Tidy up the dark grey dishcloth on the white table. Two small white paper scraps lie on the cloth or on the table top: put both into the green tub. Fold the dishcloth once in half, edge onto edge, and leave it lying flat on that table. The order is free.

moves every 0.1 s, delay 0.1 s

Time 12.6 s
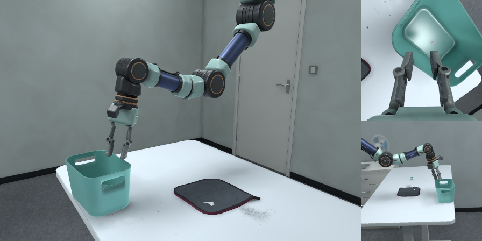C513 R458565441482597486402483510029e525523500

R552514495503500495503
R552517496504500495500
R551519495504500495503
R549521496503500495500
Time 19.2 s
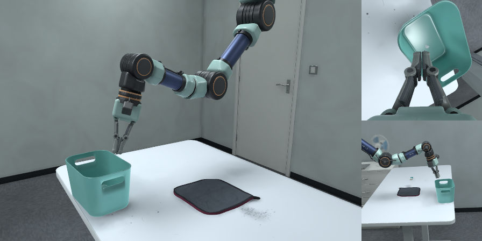C513 R454561440476596483406473480001e523522500

R470505502498497504500
R485504501499498503500
hold
R501502499
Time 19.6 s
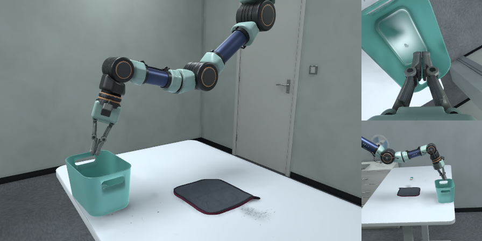C513 R440563441473594479408468476001e517516500

hold
hold
R499511499
R498523498
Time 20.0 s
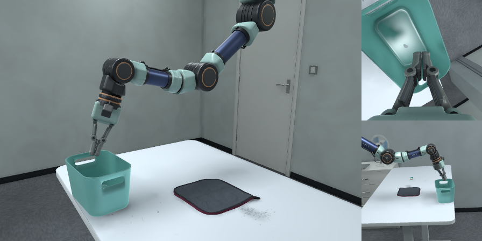C513 R441563441472594479409467476001e517516500

R497533497
R496537496
R496533497
R497525498499500500523
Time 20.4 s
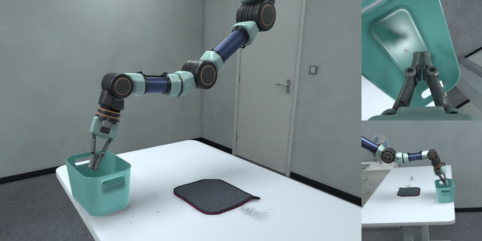C513 R439575440472594479408468476001e515514499

R499514499
hold
hold
hold
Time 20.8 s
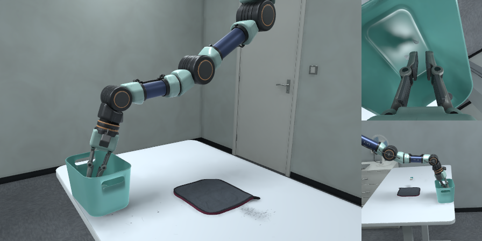C513 R439582439473594478408468476019e513510497

hold
hold
hold
R501487501
R503474502
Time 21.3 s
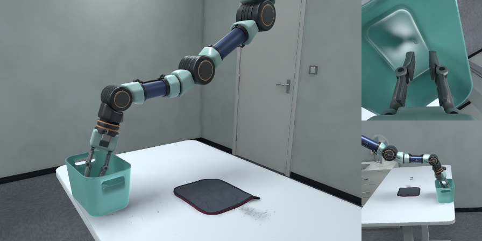C513 R439582439473594478408468476024e514510497

R507462503
R514457503501500500500
R530466502503497497500
R546482499506493494500
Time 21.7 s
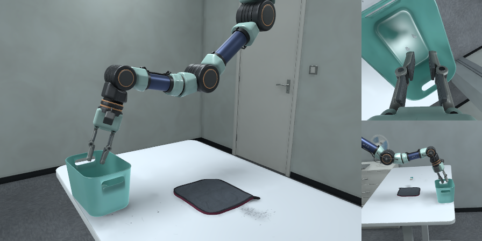C513 R443566440472594478409467476024e518517500

R554495498507492493500
R555500497507492493500
R556506497507492493500
R555510497507492493500
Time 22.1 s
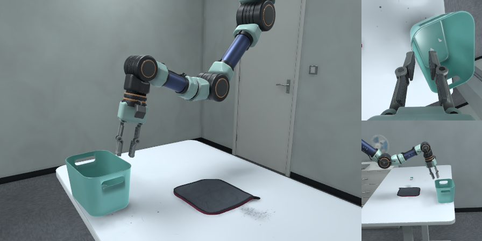C513 R465563440482597485410478463024e527525500

R553517498507492493500
R550523498507492492500
R548531498507492492500
R544536498507492493503
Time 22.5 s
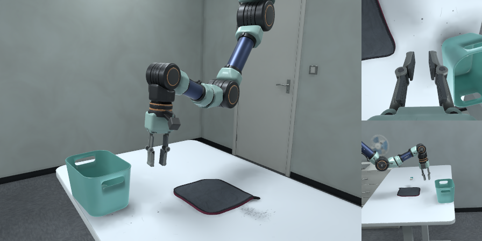C513 R486571439493599493413490451024e536531500

R541538498506492493500
R536536498505492494500
R530531499505494495500
R522522499503496496500
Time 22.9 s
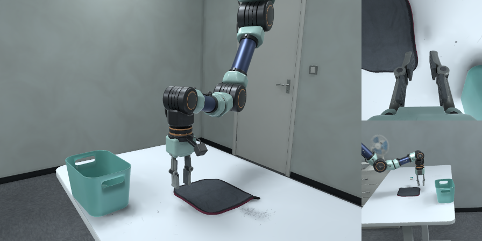C513 R503587438502600501419503441027e543534501

R511511499501498498500
hold
hold
hold
R500505500
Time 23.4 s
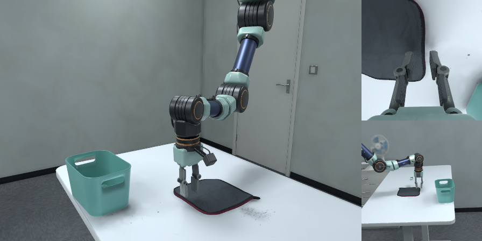C513 R507591438504600503421506439027e545535500

R500511500
R500514501
R500512501
R500512501500500500500
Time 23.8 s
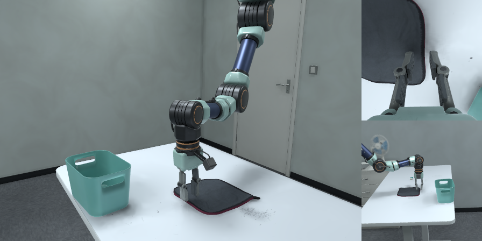C513 R507594438505600504421506440027e545535500

R501511500500500500492
R501507500
R502503501500500500485
R502502502
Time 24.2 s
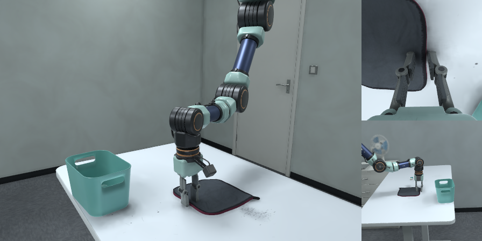C513 R507598438505600504421506440019e545535500

R502502502500500500493
R502503502500500500495
R502503502
hold
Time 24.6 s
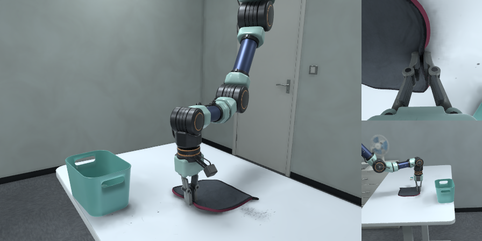C513 R508598438505600504421506440005e546535501

hold
hold
R506491505498501503490
R510480508496501505500
R515473510495502508500
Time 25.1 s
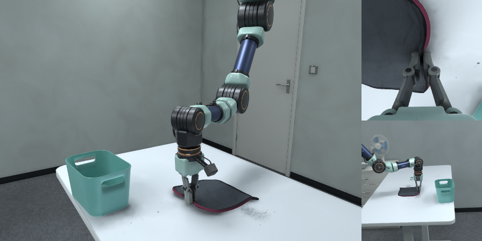C513 R508597439503600502420504440005e547537503

R516470511494502509500
R522473515492501511500
R525479518491500512500
R529485520491500514500
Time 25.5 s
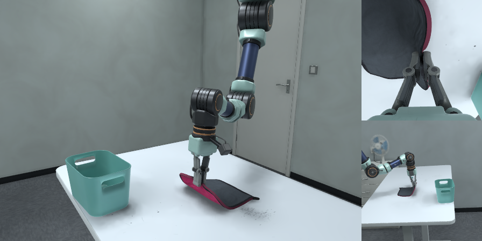C513 R515586444491599493419488442004e557544514

R530493521490500514500
R530502522490501515500
R528508521490501515500
R522512517490501513500
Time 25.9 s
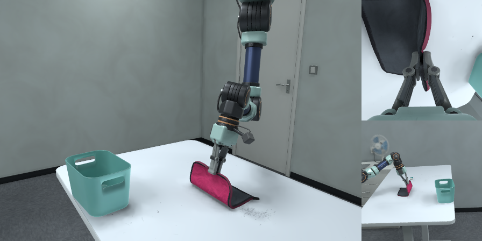C513 R528582453471594480424465446004e569550534

R515513512492501510500
R508509507495501506500
hold
hold
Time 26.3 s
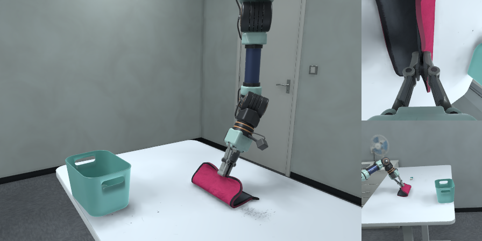C513 R535587458457585471430448452004e574551550

hold
R505504503499501501500
R511509507499502502500
R515512510499502503500
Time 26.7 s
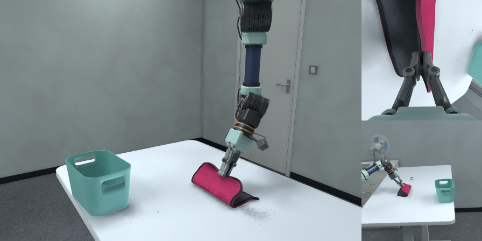C513 R535587459457585470429448452004e574551550

R515512510498502503500
R514511509
R512509507499501501525
R507505503
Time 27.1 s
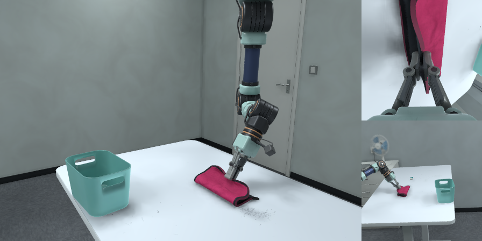C513 R541592463453583470430444455004e573550556

hold
hold
R500500500
hold
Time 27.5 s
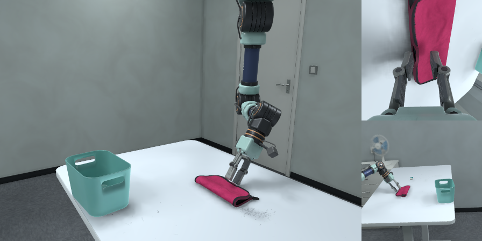C513 R543594464452583470430444456029e573550557

R500499501500500499511
R504495503503500495500
R508490505506500491521
R508488504507502488500
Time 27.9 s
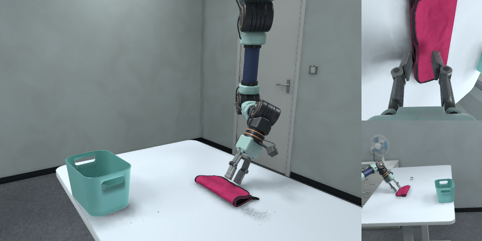C513 R544593464455584471429446455039e573550557

R504490504506507487507
R499494501503516488500
R495497499500525490508
R492499497498530491500
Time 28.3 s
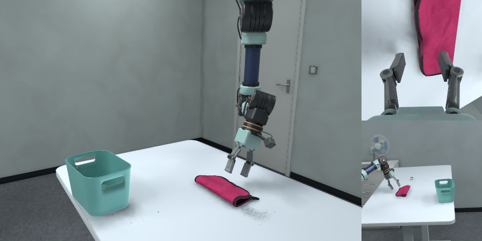C513 R545589466469593483414464464059e573551549

R489499497498532491509
R489500496498531491500
R489500496498531491509
R489501496498531491500
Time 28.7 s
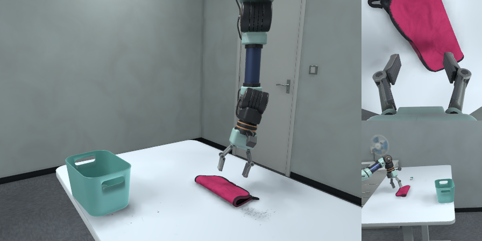C513 R542588464474596492403475502072e572551542

R489500496498530491508
R489500496498531491500
R488500496498531491508
R488500496498531492500
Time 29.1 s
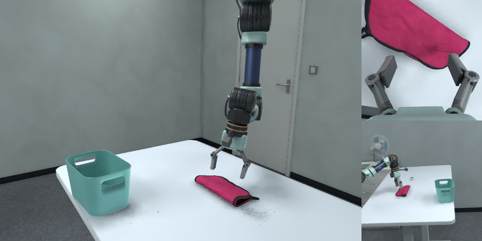C513 R537589463485599498412488545085e569550534

R489500495498529492506
R492500496498525493500
R494499497498519494500
R497500499499510497500
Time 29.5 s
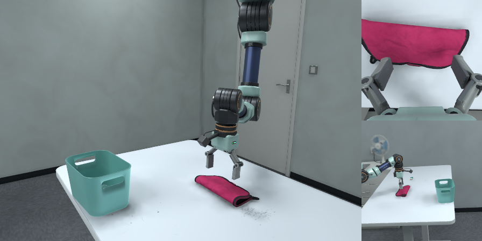C513 R533589461497600499437499578096e566549529

hold
hold
hold
R491501497500500500500
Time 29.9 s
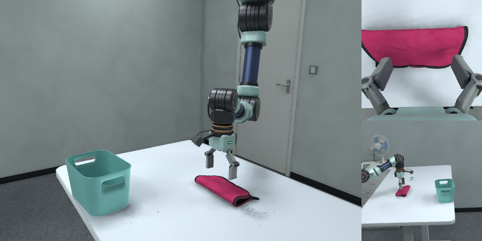C513 R532589461499600498444501583096e565549528

R482504495501500500500
R478508493501500499500
R482513495501500499500
R490518497
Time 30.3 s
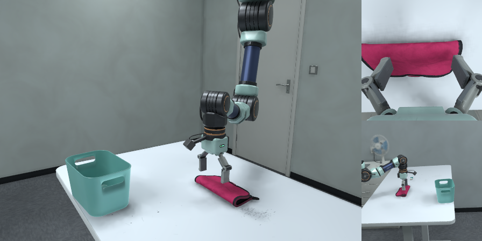C513 R524592458501600500445501583096e561548524

R496521499
R500522500
R500516500
R501499500
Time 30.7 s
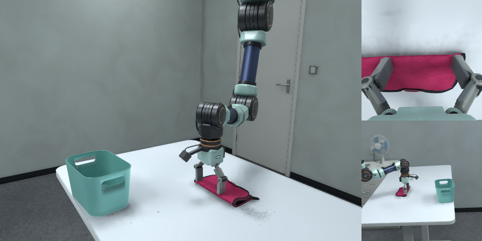C513 R523600458500600500445500583096e561548524

R502483498
R509480486
R516486474
R517499473
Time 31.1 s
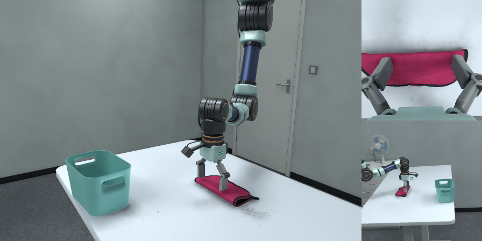C513 R526595454500600500445500583096e561548523

R513512481
R506520492
R502520497
R500512501500500500500
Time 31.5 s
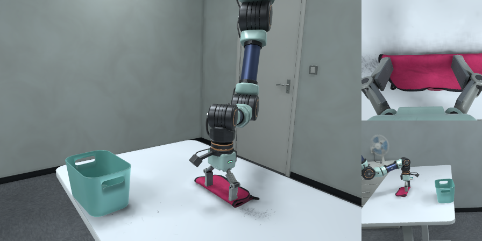C513 R530600447500600500445500583096e561546517

R500504501
R500502501
hold
R500500501
R500490501
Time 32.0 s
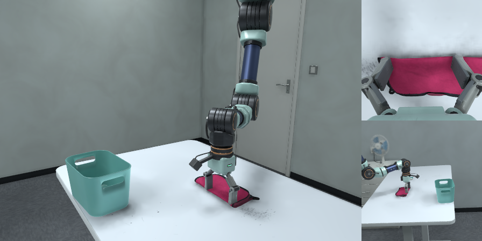C513 R530601447500600500445500583096e561546517

R502477502
R509465505497500501500
R518461511494500502500
R527465518491500503500
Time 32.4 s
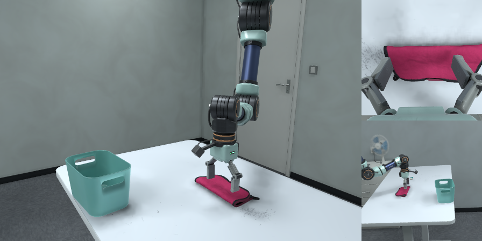C513 R532590449499600497445502583096e562547519

R531470520489500503500
R528477518491500503500
R520484512494500502500
R511491506496500501500
